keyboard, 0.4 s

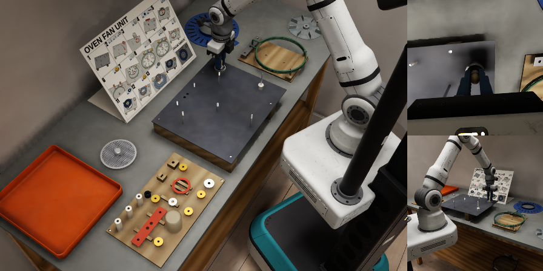R 61 1076 1170, 0 100 0, 55 0 84, 14. Base. Camera 1170, 0 79 61, 100 0 0

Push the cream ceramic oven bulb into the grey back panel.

> z12
